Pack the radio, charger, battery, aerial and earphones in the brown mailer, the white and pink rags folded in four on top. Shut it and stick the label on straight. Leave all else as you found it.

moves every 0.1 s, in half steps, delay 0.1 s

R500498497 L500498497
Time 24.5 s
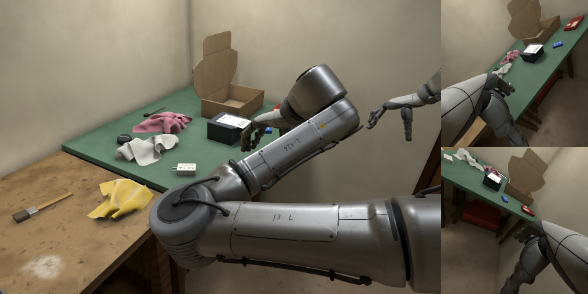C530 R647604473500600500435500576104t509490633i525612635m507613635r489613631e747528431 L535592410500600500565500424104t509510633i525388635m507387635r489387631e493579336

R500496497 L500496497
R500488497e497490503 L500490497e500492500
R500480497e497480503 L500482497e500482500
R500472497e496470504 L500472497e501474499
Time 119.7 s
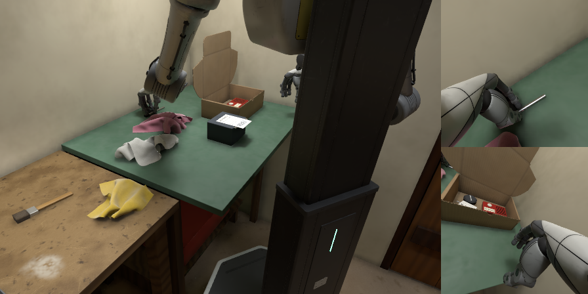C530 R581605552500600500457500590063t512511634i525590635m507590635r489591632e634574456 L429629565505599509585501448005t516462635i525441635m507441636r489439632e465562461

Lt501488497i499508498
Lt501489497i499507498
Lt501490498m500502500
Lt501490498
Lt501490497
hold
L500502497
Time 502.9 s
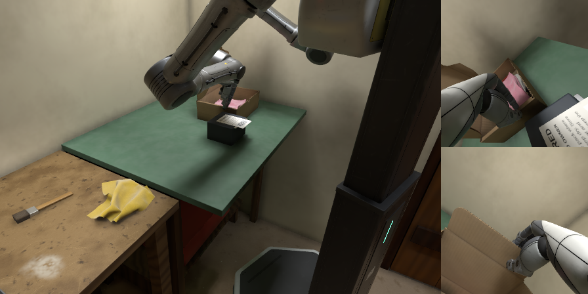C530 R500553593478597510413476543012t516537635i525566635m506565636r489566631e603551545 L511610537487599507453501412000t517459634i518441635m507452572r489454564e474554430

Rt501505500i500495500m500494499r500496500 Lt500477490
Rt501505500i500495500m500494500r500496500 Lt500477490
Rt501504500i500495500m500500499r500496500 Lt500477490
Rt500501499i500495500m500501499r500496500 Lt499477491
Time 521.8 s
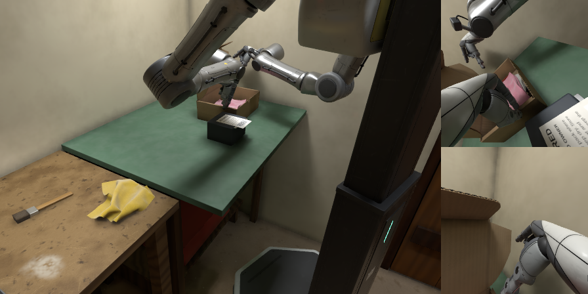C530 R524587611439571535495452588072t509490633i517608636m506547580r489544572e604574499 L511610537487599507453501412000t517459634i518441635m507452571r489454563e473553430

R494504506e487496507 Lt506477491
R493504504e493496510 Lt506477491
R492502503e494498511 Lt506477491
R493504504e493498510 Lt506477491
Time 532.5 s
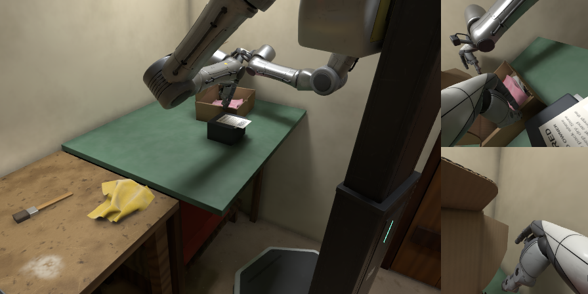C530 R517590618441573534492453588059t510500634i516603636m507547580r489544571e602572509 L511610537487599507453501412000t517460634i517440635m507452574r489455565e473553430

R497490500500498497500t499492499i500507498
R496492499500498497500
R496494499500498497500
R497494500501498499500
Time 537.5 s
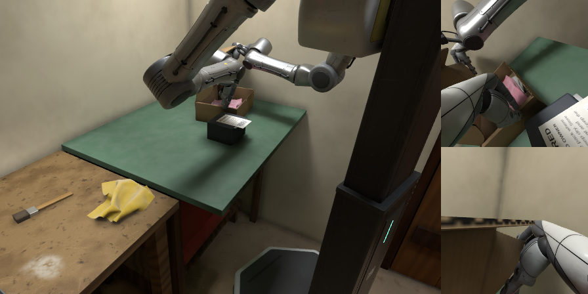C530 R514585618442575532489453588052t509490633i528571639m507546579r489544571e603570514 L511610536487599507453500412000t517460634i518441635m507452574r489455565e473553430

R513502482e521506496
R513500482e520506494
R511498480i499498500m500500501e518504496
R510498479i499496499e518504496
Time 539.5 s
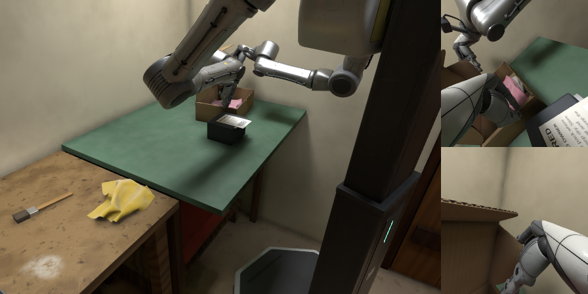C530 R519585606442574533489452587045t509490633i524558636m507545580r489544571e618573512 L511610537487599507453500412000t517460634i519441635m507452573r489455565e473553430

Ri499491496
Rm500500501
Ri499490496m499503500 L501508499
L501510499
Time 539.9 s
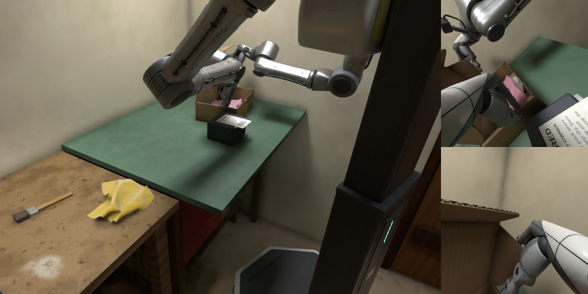C530 R519585606442574533489452587043t509490633i524553634m507545581r489544571e618573512 L511610537487599507453500412000t517460634i519441635m507452573r489455565e473553430

L501512499
Lt503482494i502516493r500500499
L501514499t503481493i502517493
Lt503480492i503518492m500500499
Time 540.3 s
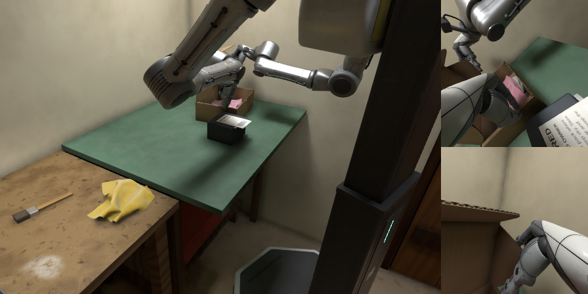C530 R519585606442574533489452587043t509490633i524551634m506547580r489544571e618573512 L511610537487599507453501412000t517460634i518441635m507452573r489455565e473553430

Lt502478492i503519492
Lt502477491i503520491
Lt502476490i502521490m500500499r500499499
Lt502475490i504522490
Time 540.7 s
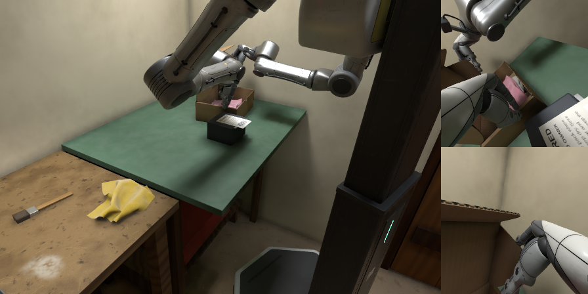C530 R519585606442574533489452587043t509490633i524551633m506547580r489544571e618573512 L511610537487599508453501412000t517460634i518441635m507452572r489455564e473553430

Lt503474489i503523489
Lt503473489i502524488m500500499r500500499
Lt503472488i504525488
L500514497t503471487i505526487
Lt503470487m500500499r500500499
R500500497 Lt504469486i506527486
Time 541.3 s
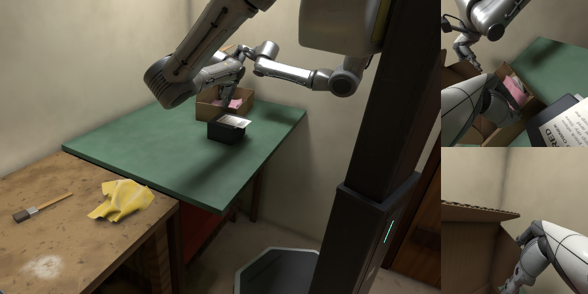C530 R519585606442574533489452587043t509490633i524550633m506547580r489544571e618573512 L511610537487599508453501412000t517460634i518441635m507452571r489455563e473553430

R500500494 Lt504468485i506528485
R499500490 Lt504467485i506529485m500499499
R496500487e504498504 Lt504467484i506530484r500499499
R494500486499500499500e507496507 Lt504466483i506531483m500500498
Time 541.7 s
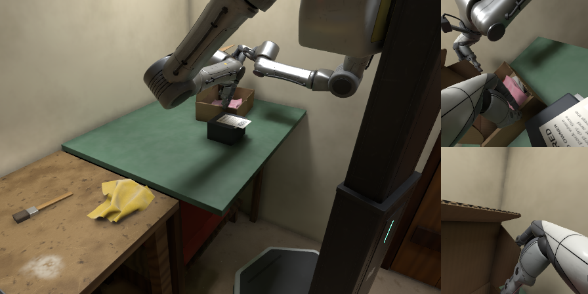C530 R518585604442574533489452587043t509490633i524550633m506547580r489544571e619573512 L511610537487599508453501412000t517460634i518441635m507452570r489455562e473553430

R493498484499498499500e503498506 Lt505465483i507532482m500500499
R490496482500496494500 Lt505464482i507533481m500500499r500500499
R489496483501494493500 Lt505464482
R486496486501494493500 Lt505464482m500500499
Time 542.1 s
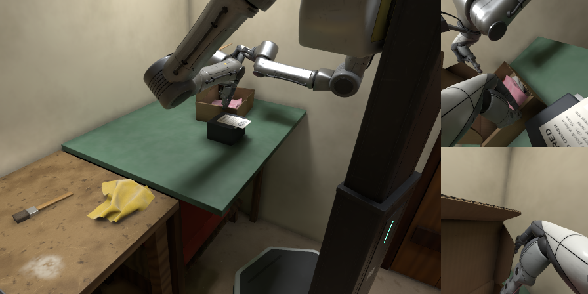C530 R517585601444576532486453587042t509490633i524549633m506547580r489544571e620572513 L511610537487599508453501412000t517459634i518441635m507451569r489454561e473553430

R487496487501494490500 Lt505464482
R486496489501492490500 Lt505464482
R486496489501490493500 Lt505464482
R483496489503490491500 Lt505464482
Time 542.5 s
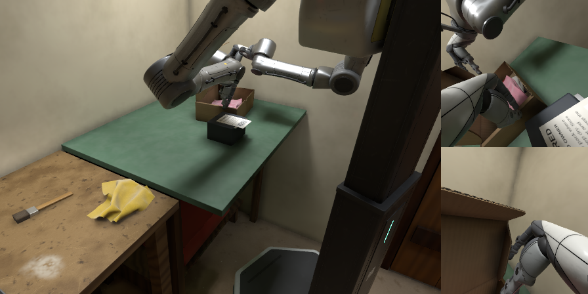C530 R514584599447579531480453586042t509490633i524548633m506547580r489544571e620571516 L511610537487599508453501412000t517459634i518441635m507452568r489454560e473553430

R484494490503490491500 L500516497t505464482
R483494492504490493500 Lt505464482
R483496492503492494500 Lt505464482
R482496493501494496500 Lt505464482
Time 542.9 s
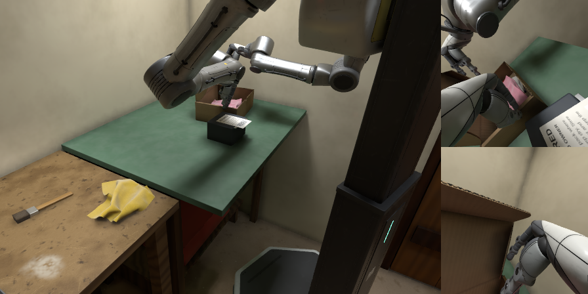C530 R511583597449581529471452583041t509490633i523547632m506547580r489544571e620570520 L511610537487599508453501412000t517459634i518441635m507452568r489454560e473553431

R482496493 Lt505464482
R482498493 Lt505464482
R483498492 Lt505464482
R484498493 Lt505464482
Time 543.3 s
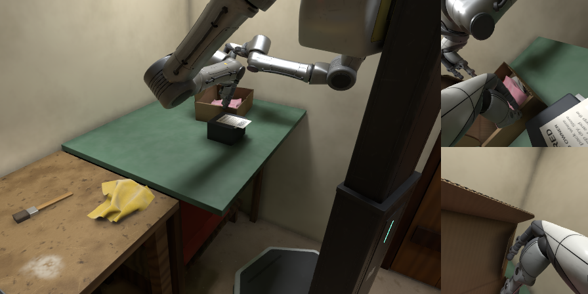C530 R506583595450582528468452582041t509490633i523546632m506547580r489544571e616569521 L511610537487599508453501412000t517459634i518441635m507452568r489454560e473553431

R484500493 Lt505464482
R487500496e490496507 Lt504464482
R491498497e494496509 Lt504464482
R494498497e494498503 Lt504464482
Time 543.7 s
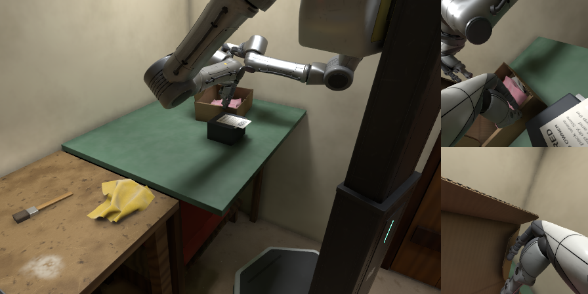C530 R504583594450582528468452582041t509490633i523546631m506547580r489544571e615569521 L511610537487599508453501412000t517459634i518441635m507452568r489454560e473553431

Re494500500 Lt505464482
Lt504464482
Lt504464482
Lt504464482
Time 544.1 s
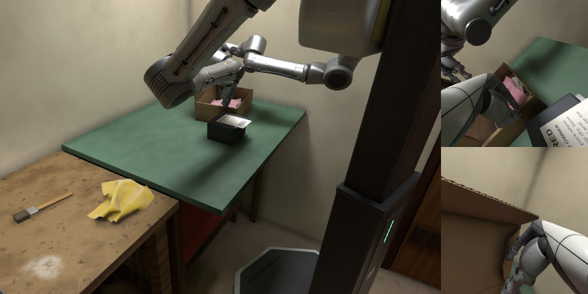C530 R503583594450582528468452582041t509490633i523546631m506547580r489544571e614569521 L511610537487599508453501412000t517459634i518441635m507452568r489454560e473553431

Lt504464482
Lt504464482
R500500500 Lt504464482
Lt504464482
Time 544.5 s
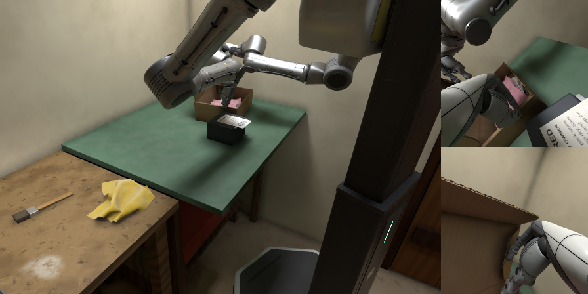C530 R503583594450582528468452582041t509490633i523546631m506547580r489544571e614569521 L511610537487599508453501412000t517459634i518441635m507452568r489454560e473553431

Lt504464482
Lt504464482
Lt504464482
Lt504464482
Lt504464482
Lt504464482
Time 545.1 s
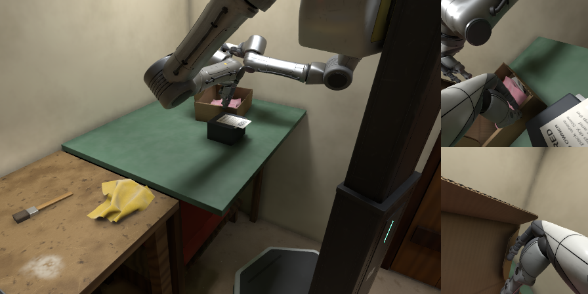C530 R503583594450582528468452582041t509490633i523546631m506547580r489544571e614569521 L511610537487599508453501412000t517459634i518441635m507452568r489454560e473553431

Lt504464482
Lt504464482
Lt504464482
Lt504464482
Lt504464482
R497500500 Lt504464482
R494500503 Lt504464482
R493500504 Lt504464482
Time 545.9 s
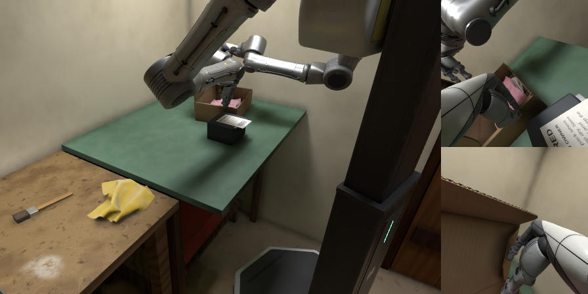C530 R502583594450582528468452582040t509490633i523545631m506547580r489544571e614569521 L511610537487599508453501412000t517459634i518441635m507452568r489454560e473553431

R492500506 Lt504464482
R487500507 Lt504464482
R486500509501500499500 Lt504464482
R486500509 Lt504464482
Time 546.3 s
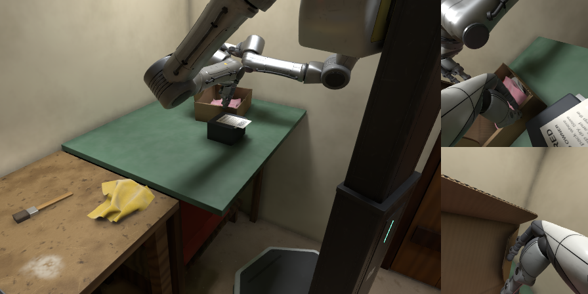C530 R500583596450582528467452582040t509490633i523545631m506547580r489544571e611568522 L511610537487599508453501412000t517459634i518441635m507452568r489454560e473553431

R486500509 Lt504464482
R487500507 Lt504464482
R487500507 Lt504464482
R487500507 Lt504464482
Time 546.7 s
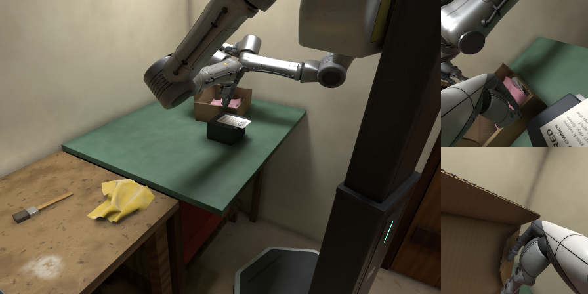C530 R497584598451582529467452581040t509490633i523544631m506547580r489544571e608567523 L511610537487599508453501412000t517459634i518441635m507452568r489454560e473553431

R490500507 Lt504464482
R492500506 Lt504464482
Lt504465482
R497498503 Lt504464482
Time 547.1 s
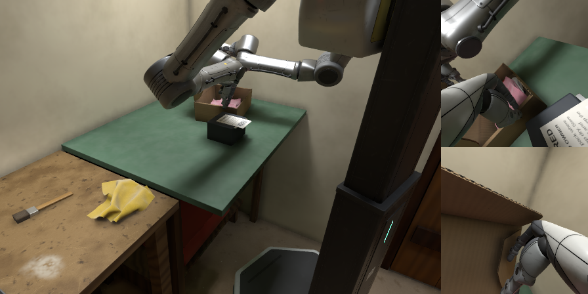C530 R495584599451582529467452581040t509490633i522544630m506547580r489544571e606566524 L511610537487599508453501412000t517459634i518441635m507452568r489454560e473553431

Lt504464482
R500500500 Lt504465482
Lt504465482
Lt504465482
Lt504465482
R504500499500498500500 Lt504465482
